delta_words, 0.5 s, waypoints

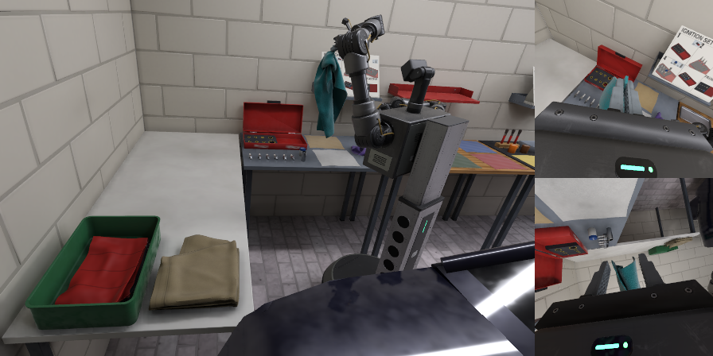R 643 600 1926, -77 53 -37, 43 0 -90, 50. L 358 136 1759, -39 47 79, 90 1 43, 4. Base. Camera 1626, 3 46 89, 100 -7 0

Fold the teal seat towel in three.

R left 2 tipaway 0 L left 2 up 1 near 1 tipaway 0 close 1 B509501636
